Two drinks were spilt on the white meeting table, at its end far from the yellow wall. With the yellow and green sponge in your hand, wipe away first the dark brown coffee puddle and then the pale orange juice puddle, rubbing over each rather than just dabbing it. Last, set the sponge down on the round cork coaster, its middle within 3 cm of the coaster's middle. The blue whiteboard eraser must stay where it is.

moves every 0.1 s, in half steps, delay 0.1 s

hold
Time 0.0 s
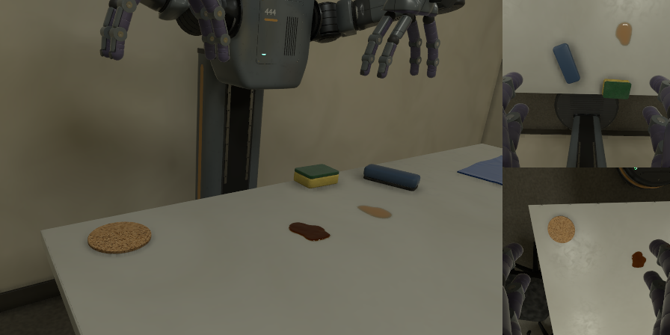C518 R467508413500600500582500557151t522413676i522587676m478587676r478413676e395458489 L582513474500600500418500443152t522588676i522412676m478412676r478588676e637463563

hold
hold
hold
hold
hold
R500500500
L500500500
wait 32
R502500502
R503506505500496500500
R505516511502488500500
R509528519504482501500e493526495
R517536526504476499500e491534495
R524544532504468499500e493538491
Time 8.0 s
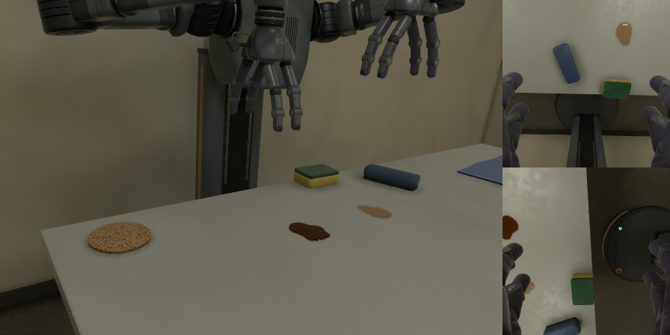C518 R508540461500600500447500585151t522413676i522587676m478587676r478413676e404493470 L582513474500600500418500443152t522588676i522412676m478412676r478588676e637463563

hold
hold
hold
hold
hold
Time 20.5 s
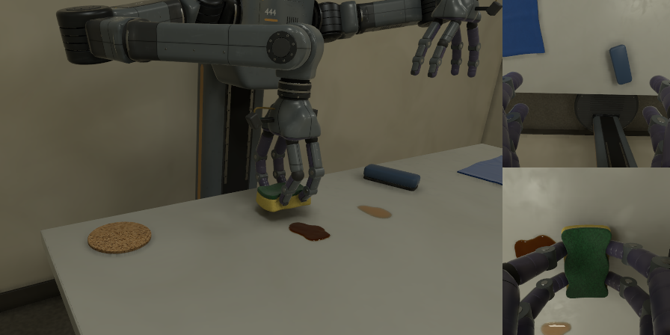C518 R520571431500600500447500585042t522470676i522532677m478532677r478468676e419506461 L619513500500600500418500443152t522588676i522412676m478412676r478588676e647470599

hold
hold
Rt500505499m500494499r500505499
Rr500506499
Ri500494498
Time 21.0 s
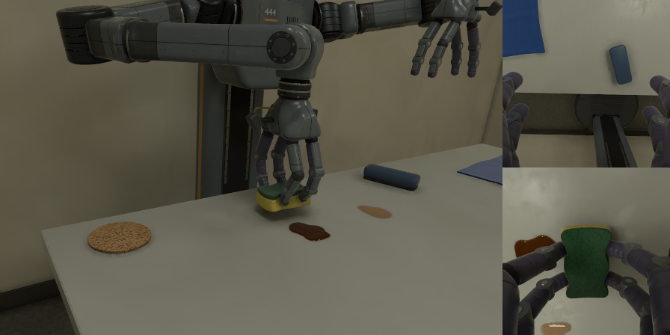C518 R520571431500600500447500585043t522470676i522532677m478532677r478468676e419506461 L619513500500600500418500443152t522588676i522412676m478412676r478588676e647470599

R500502500
R503512496i500495499
R505524493r500505499
R508530489t500504499m500495499
R510532487
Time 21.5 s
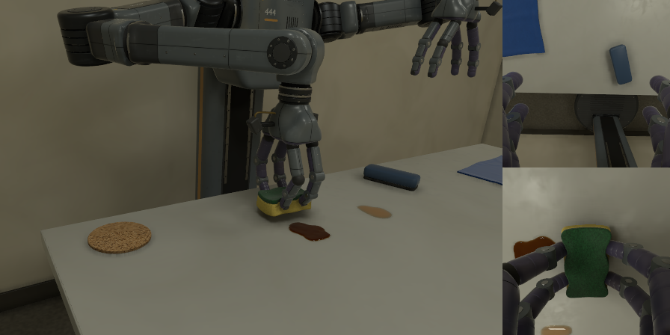C518 R521575429500600500447500585043t522470676i522532677m478532677r478468676e420507460 L619513500500600500418500443152t522588676i522412676m478412676r478588676e647470599

R517522482
R524510475
R536508456
R547506438i500493498m500493498r500505499
R548506426r500506499e562510476
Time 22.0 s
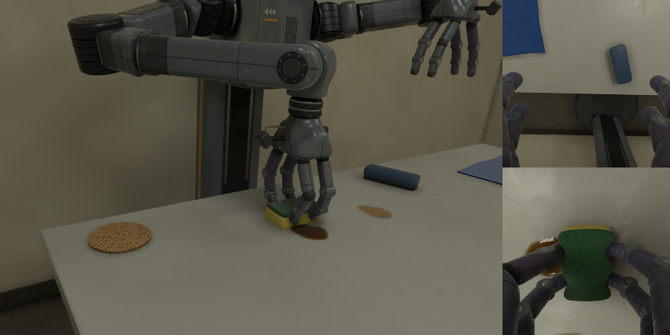C518 R528577421500600500447499585043t522470676i522533677m478533677r478469676e430511456 L619513500500600500418500443152t522588676i522412676m478412676r478588676e647470599

R543506423t500504499
R531504438t500505499i500491499m500491499r500507499
R516504458t500506499m500490499r500508499
R494504487i500490498
R474506517i500492498m500492498r500506498
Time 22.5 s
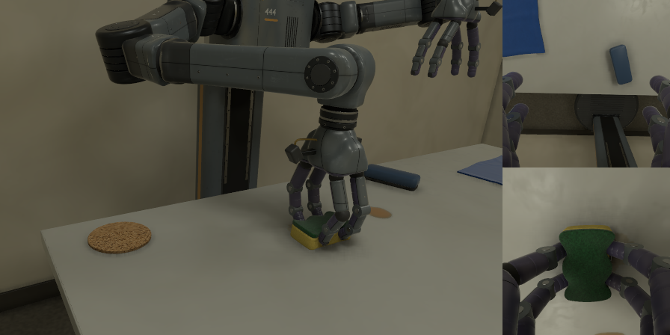C518 R536577406499600501447499585041t522472676i522532677m478531676r478470676e440512453 L619513500500600500418500443152t522588676i522412676m478412676r478588676e647470599

R457506547t500504500m500494499r500505499
R450504568t500504499i500495499m500496499r500505499
R461504567t500504499i500496499r500505499
R477506553t500504499r500505499
R501506520m500496499
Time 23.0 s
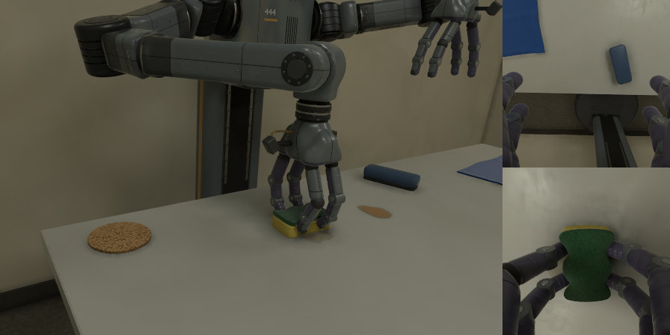C518 R526577420500600499447501585041t522470677i522531676m478530676r478469676e426510458 L619513500500600500418500443152t522588676i522412676m478412676r478588676e647470599

R524506485t500504499r500505499
R541506453
R546504432i500495499m500495499
R535504434
R521504448
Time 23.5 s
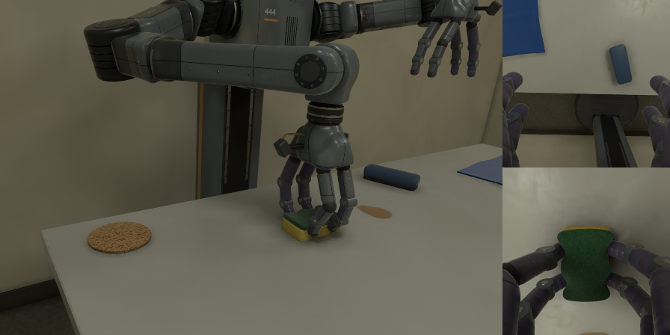C518 R534577411500600500447499585043t522470676i522533676m478532676r478469676e439512453 L619513500500600500418500443152t522588676i522412676m478412676r478588676e647470599

R499504480
R479504509i500493499m500493499r500505499
R462506539t500504499r500506499
R451506562t500505499i500493499m500493499
R450506574
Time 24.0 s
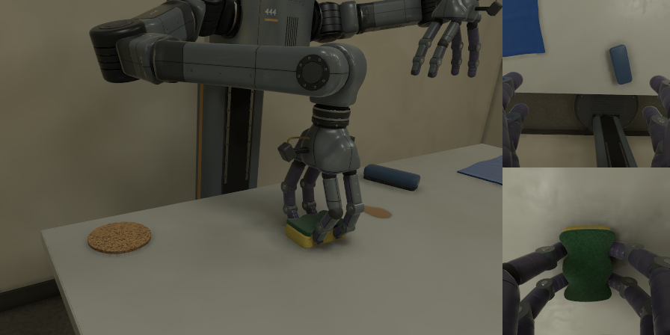C518 R531578412500600499447501585043t522470676i522532676m478531676r478468676e432511456 L619513500500600500418500443152t522588676i522412676m478412676r478588676e647470599

R453504576
R467504564t500504499m500495499r500506499
R480506546i500495499
R491506525m500496499r500505499
R496504512
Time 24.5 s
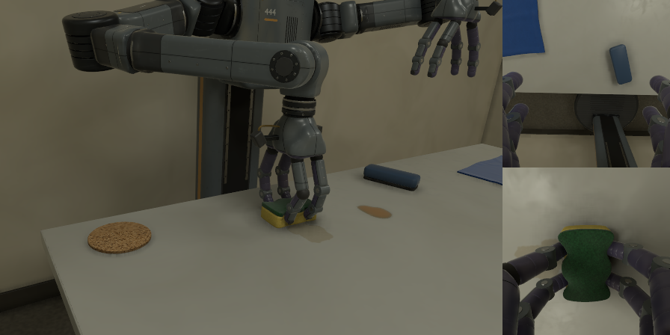C518 R522578427500600499447501585043t522470676i522531676m478531676r478468676e421508460 L619513500500600500418500443152t522588676i522412676m478412676r478588676e647470599

Rm500495499r500506499
Rt500505499i500494499m500494499r500507499
Rt500506499i500493499r500508499
hold
Ri500494499r500507499
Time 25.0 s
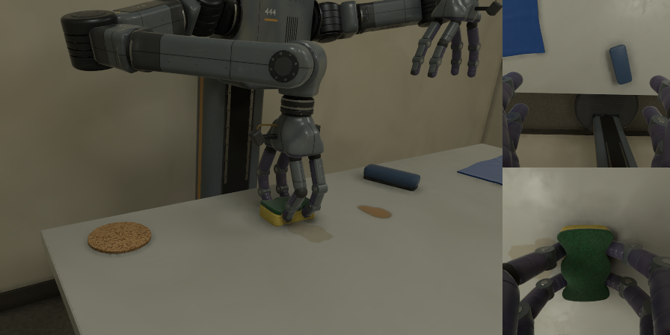C518 R522577428500600499447501585042t522470677i522531676m478531676r478468676e421508460 L619513500500600500418500443152t522588676i522412676m478412676r478588676e647470599

Rt500505499
Ri500495499r500506499
Rt500504499m500495499
Ri500496499
Rm500496499r500505499
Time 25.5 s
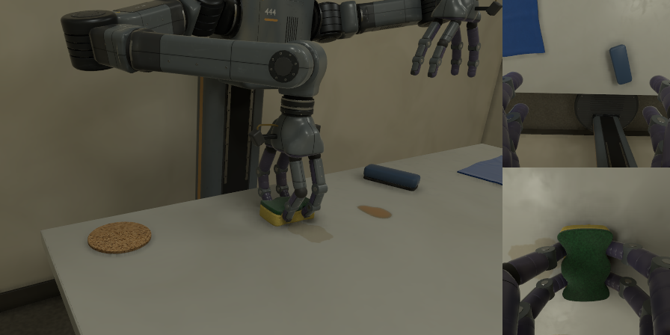C518 R522577428500600499447501585042t522470677i522531676m478531676r478468677e421508460 L619513500500600500418500443152t522588676i522412676m478412676r478588676e647470599

hold
hold
hold
hold
Rr500506499
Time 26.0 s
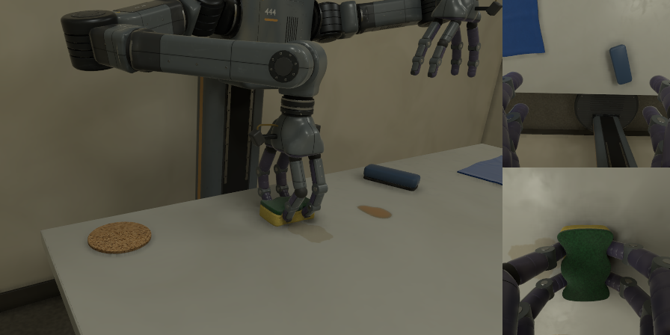C518 R522577428500600499447501585043t522470677i522531676m478531676r478468677e421508460 L619513500500600500418500443152t522588676i522412676m478412676r478588676e647470599

Rm500495499
R505494507
R513476512
R533462525i500494499
R555458540
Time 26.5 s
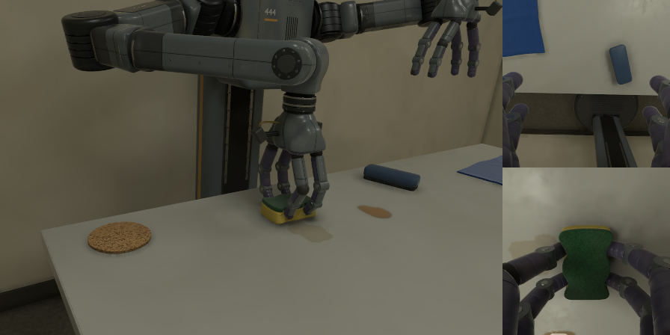C518 R524574430500600500447500585043t522470677i522532676m478531676r478468677e423508459 L619513499500600500418500443152t522588676i522412676m478412676r478588676e647470599

R572470552
R583488560e568518475
R586498562
R587500560i500495499
R583508558
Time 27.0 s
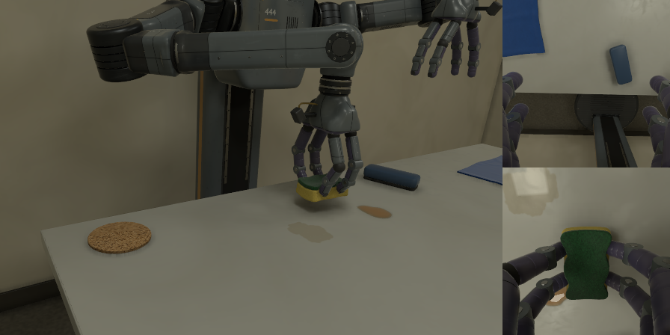C518 R545569445500600500447500585043t522470677i522532676m478531676r478468677e443514453 L619513499500600500418500443152t522588676i522412676m478412676r478588676e647470599

R580516553
R560532534
R535546511
R519540493
R519518480
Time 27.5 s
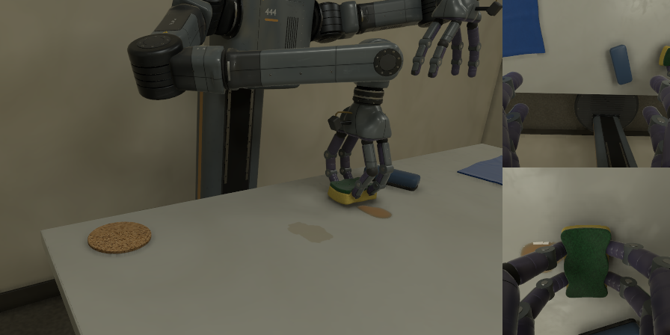C518 R561577454499600500447499585043t522470676i522532676m478532676r478468676e457519452 L619513500500600500418500443152t522588676i522412676m478412676r478588676e647470599

R529508464500500498500i500493499m500494499r500506499
R540506445t500505499i500492499m500493499r500506499
R541506433
R540506431
R528504439t500503499i500493499
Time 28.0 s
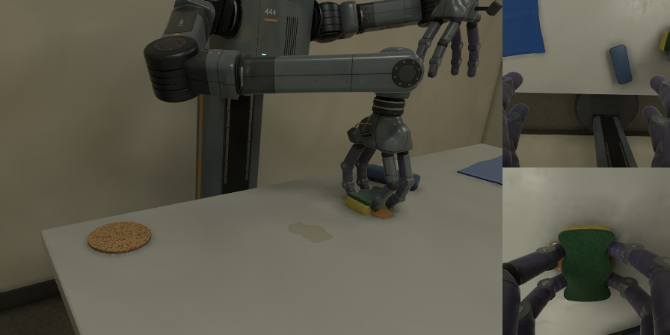C518 R571578441499600501447499585042t522471676i522533676m478532676r478470676e467518451 L619513500500600500418500443152t522588676i522412676m478412676r478588676e647470599

R516504456m500494499r500504499
R496504481i500494499
R479504509
R463506535
R454506558t500505499i500492499m500492499r500507499
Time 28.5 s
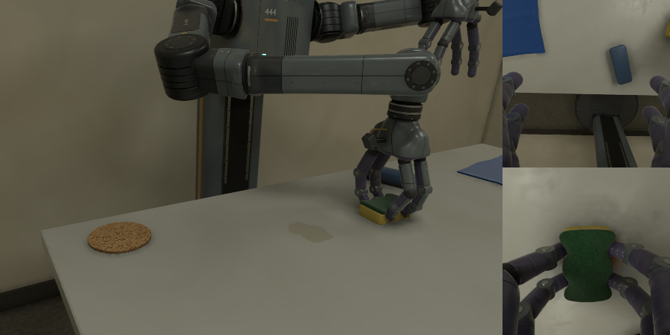C518 R571577437500600500447500585043t522470676i522532676m478532676r478468676e465518451 L619513500500600500418500443152t522588676i522412676m478412676r478588676e647470599

R459504561t500507499i500490498m500491498r500509498
R475504551m500491498
R497506524t500506499i500493499m500493499r500508499
R515506492t500505499i500495499m500495499r500507499
R531504462t500504499r500506499
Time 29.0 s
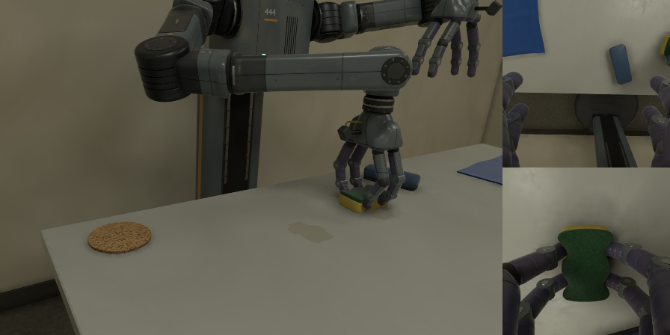C518 R566578447500600499447501585040t522471676i522530676m478530676r478470676e461519452 L619513500500600500418500443152t522588676i522412676m478412676r478588676e647470599

R540504441t500503499i500495499m500495499r500504499
R535506438i500495499m500495499
R521506446
R502504472
R484504500
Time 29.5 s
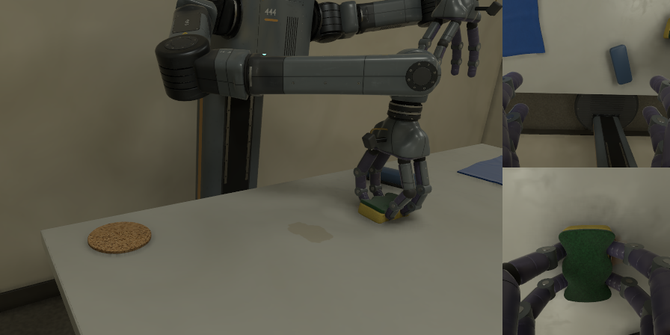C518 R574578434500600501447499585042t522471676i522533676m478532676r478470676e469517451 L619513500500600500418500443152t522588676i522412676m478412676r478588676e647470599

R468504528m500495499r500504499
R455504550m500494499
R453506564t500505499i500493499m500493499r500507499
R456506569t500506499i500491499m500492499r500508499
R468504558
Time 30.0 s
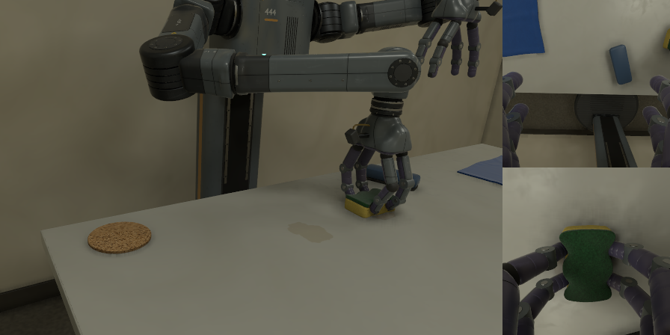C518 R565578446501600499447501585042t522470676i522531676m478531676r478468676e458519452 L619513500500600500418500443152t522588676i522412676m478412676r478588676e647470599

R478506543t500505499i500494499m500494499r500507499
R489506525m500495499r500506499
R494504511t500504499i500496499m500496499
Rr500505499
Ri500496499
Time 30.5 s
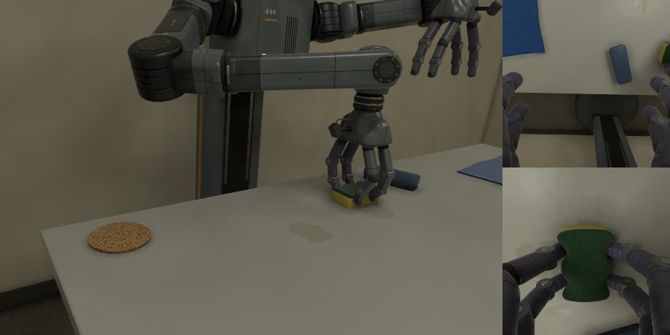C518 R562577453500600499447501585041t522470676i522530677m478530676r478468676e455519452 L619513500500600500418500443152t522588676i522412676m478412676r478588676e647470599

Rm500496499
Ri500496499
hold
Rt500504499
hold
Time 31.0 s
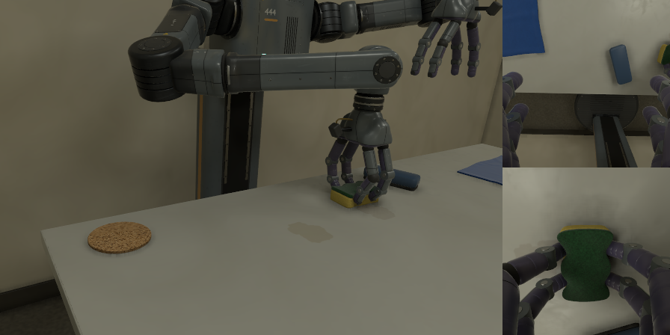C518 R562578453500600500447500585042t522470676i522531677m478531676r478468676e456519452 L619513500500600500418500443152t522588676i522412676m478412676r478588676e647470599

hold
Rt500505499i500494499m500495499r500506499
Rt500506499m500494499r500507499
hold
hold
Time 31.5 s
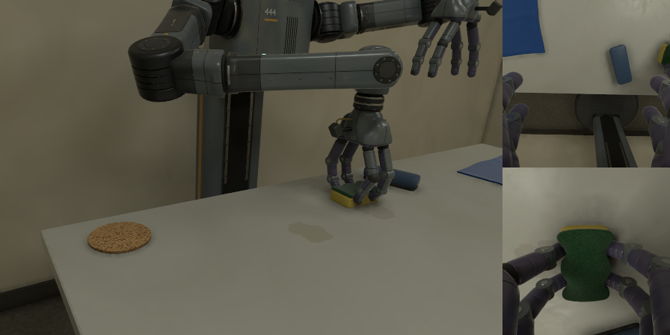C518 R562577453500600500447500585042t522470676i522531677m478531676r478468676e456519452 L619513500500600500418500443152t522588676i522412676m478412676r478588676e647470599

Rt500505499m500495499
Ri500495499r500506499
Rt500504499
Rm500496499
hold
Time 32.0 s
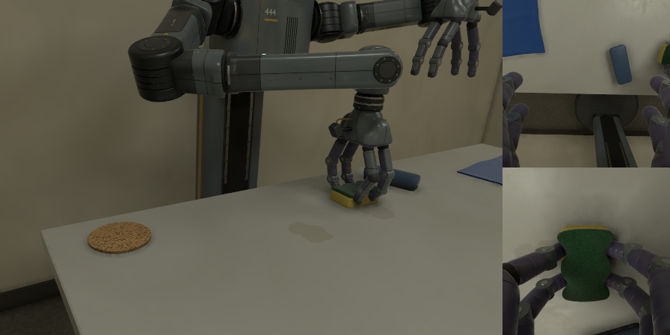C518 R562577453500600500447500585042t522470676i522531677m478531676r478468676e456519452 L619513500500600500418500443152t522588676i522412676m478412676r478588676e647470599

hold
R492494499i500496499r500505499
R486478496i500495499r500506499
R472458486m500495499
R455442476t500505499i500493499m500494499r500507499
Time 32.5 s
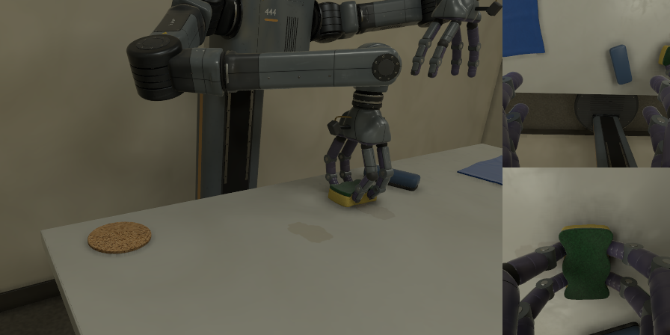C518 R559573452500600500447500585043t522469676i522532677m478532676r478468677e453517452 L619513500500600500418500443152t522588676i522412676m478412676r478588676e647470599

R434450467m500493499
R417472458
R409492455m500494499
R409498453i500494499r500505499
R407500453i500495499m500495499
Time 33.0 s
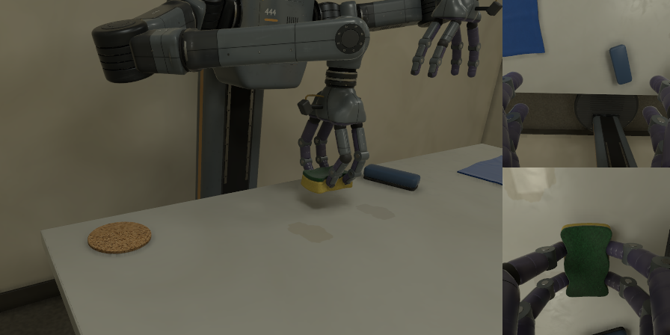C518 R537566441500600500447500585042t522470676i522531677m478531676r478469677e432510455 L619513499500600500418500443152t522588676i522412676m478412676r478588676e647470599

R407498455t500504499
R409498453
R409500453
R409500453i500495499r500504499
R407500453
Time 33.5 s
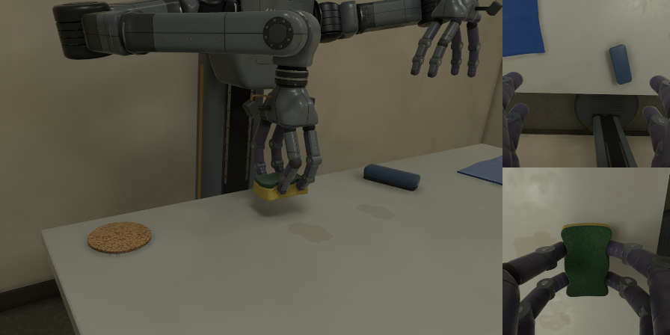C518 R514566429500600500447500585042t522470676i522532677m478531677r478469677e411500465 L619513500500600500418500443152t522588676i522412676m478412676r478588676e647470599

R407500455m500496499
R409500455
R409500453
R409498453
R407500453
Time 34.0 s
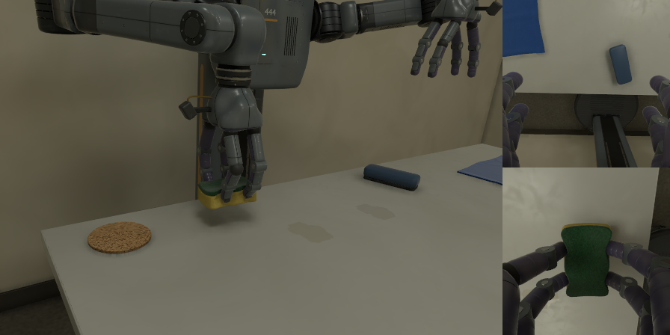C518 R488566417500600500447500585042t522470676i522532677m478532677r478468677e399490475 L619513500500600500418500443152t522588676i522412676m478412676r478588676e647470599

R407500453
R407500455
R409500455
R413502456
R421510459
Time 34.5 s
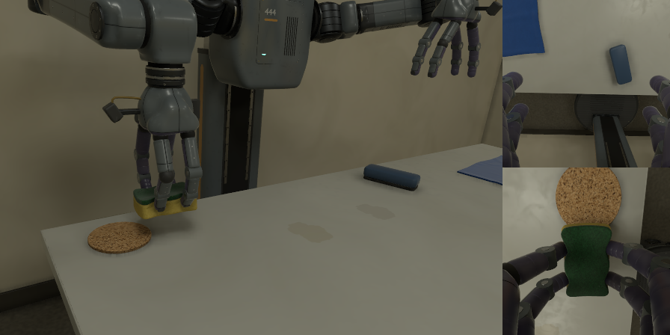C518 R463566404500600500447500585042t522470676i522532677m478532677r478468677e393483483 L619513500500600500418500443152t522588676i522412676m478412676r478588676e647470599

R438522469
R460536480
R479538491498500502500
R492530497
R498518500
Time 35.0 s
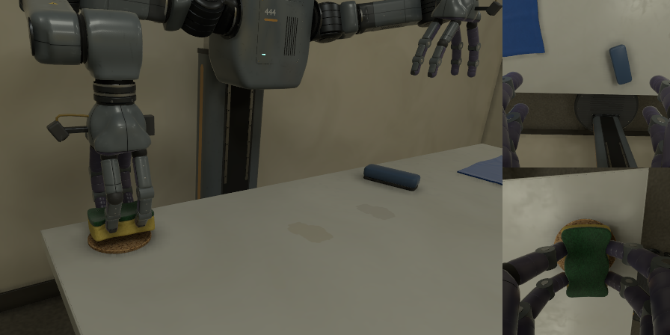C518 R450573398500600500447500585042t522470676i522532677m478532677r478468677e393483483 L619513499500600500418500443152t522588676i522412676m478412676r478588676e647470599

hold
Ri500495499
hold
hold
hold
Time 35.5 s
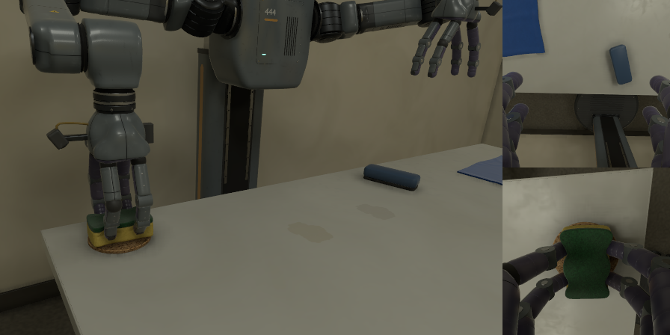C518 R450575398500600500447500585043t522470676i522532677m478532677r478468677e393483483 L619513500500600500418500443152t522588676i522412676m478412676r478588676e647470599

hold
hold
hold
hold
hold
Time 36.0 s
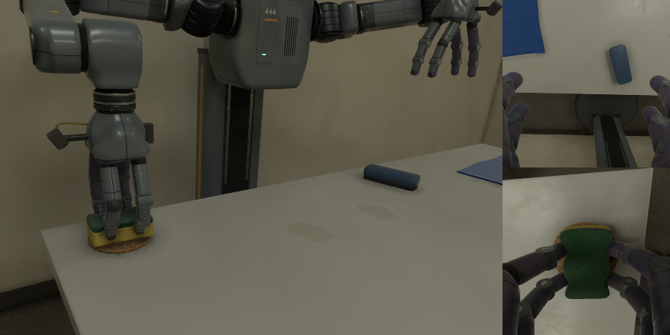C518 R450575398500600500447500585043t522470676i522532677m478532677r478468677e393483483 L619513500500600500418500443152t522588676i522412676m478412676r478588676e647470599

hold
hold
hold
hold
hold
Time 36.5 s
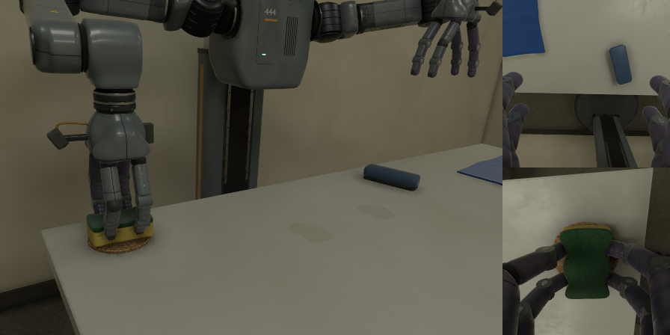C518 R450575398500600500447500585043t522470676i522532677m478532677r478468677e393483483 L619513500500600500418500443152t522588676i522412676m478412676r478588676e647470599

hold
hold
hold
Rt500502499i500496499m500496499r500504499
Rt500496500i500502500m500502500r500498500
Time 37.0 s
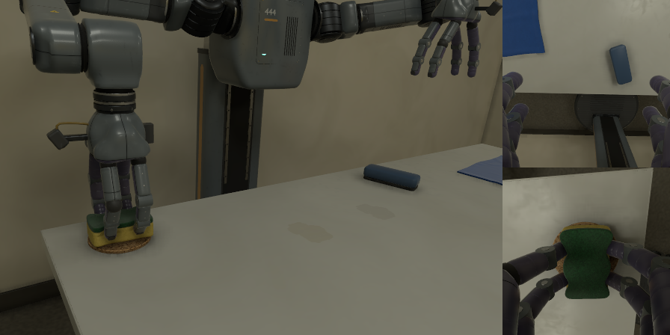C518 R450575398500600500447500585043t522470676i522532677m478532677r478468677e393483483 L619513500500600500418500443152t522588676i522412676m478412676r478588676e647470599

Rt500489499i500510499m500509499r500490499
Rt500487499i500511499m500511499r500488499
Rt500489499i500510499m500510499r500490499
Rt500495500m500506500
Ri500502500m500502500r500498500
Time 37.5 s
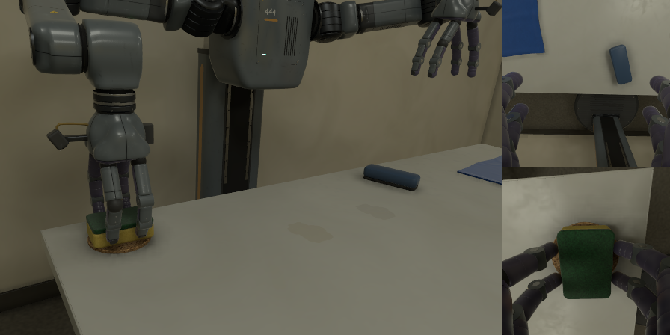C518 R450575398500600500447500585071t522455676i522545676m478545676r478455676e393483483 L619513499500600500418500443152t522588676i522412676m478412676r478588676e647470599

Rt500501500
R500496500t500493500i500507500m500508500r500492500
R500486500t500484500i500516500m500516500r500484500
R500472500t500482500i500518500m500518500r500483500
R500458500m500512500r500488500
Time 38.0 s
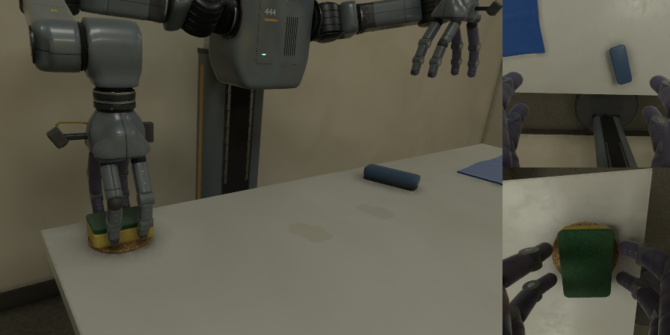C518 R450573398500600500447500585094t522443676i522556676m478556676r478444676e392482484 L619513499500600500418500443152t522588676i522412676m478412676r478588676e647470599

R500444500
R502430500t500499500e495500505
R500422502
R500420500
R500430500502500500500
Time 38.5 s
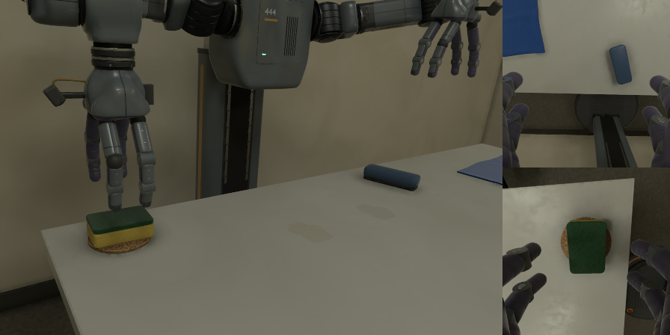C518 R450555398500600499447501585110t522436676i522565676m478564676r478436676e391480486 L619513499500600500418500443152t522588676i522412676m478412676r478588676e647470599

R500448500
R500468500
R500486500
hold
hold
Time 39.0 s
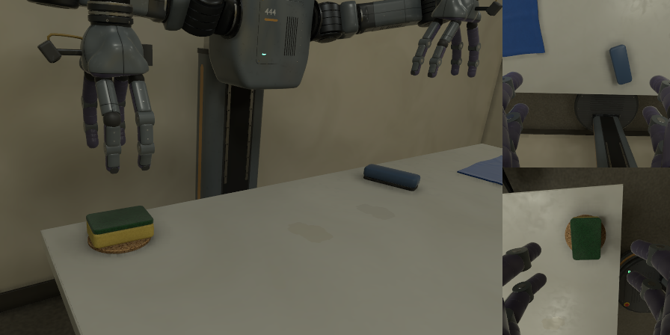C518 R450545398500600500447500585110t522436676i522565676m478564676r478436676e391480486 L619513500500600500418500443152t522588676i522412676m478412676r478588676e647470599

hold
hold
hold
hold
hold
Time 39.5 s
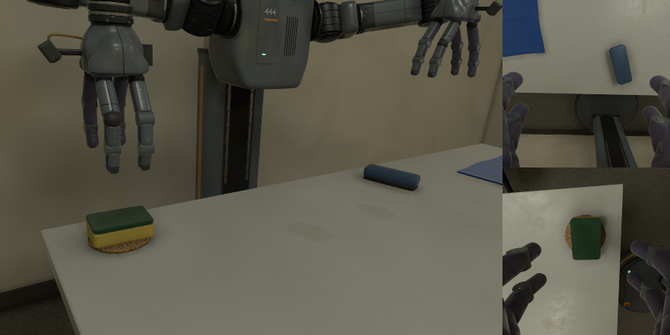C518 R450545398500600500447500585110t522436676i522565676m478564676r478436676e391480486 L619513500500600500418500443152t522588676i522412676m478412676r478588676e647470599

hold
hold
hold
hold
hold
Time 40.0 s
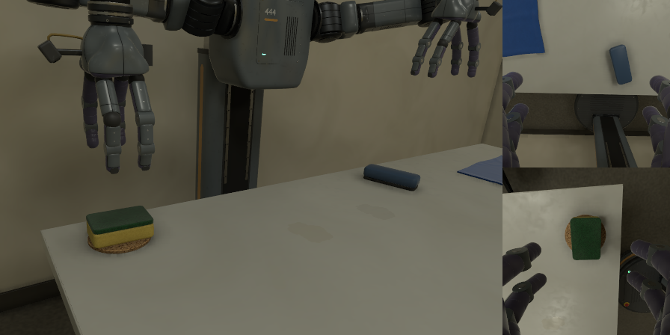C518 R451545398500600500447500585110t522436676i522565676m478564676r478436676e391480486 L619513500500600500418500443152t522588676i522412676m478412676r478588676e647470599

hold
hold
hold
hold
hold
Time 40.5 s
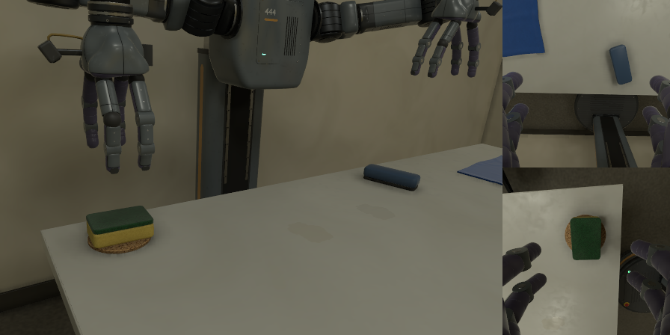C518 R451545398500600500447500585110t522436676i522565676m478564676r478436676e391480486 L619513500500600500418500443152t522588676i522412676m478412676r478588676e647470599

hold
hold
hold
hold
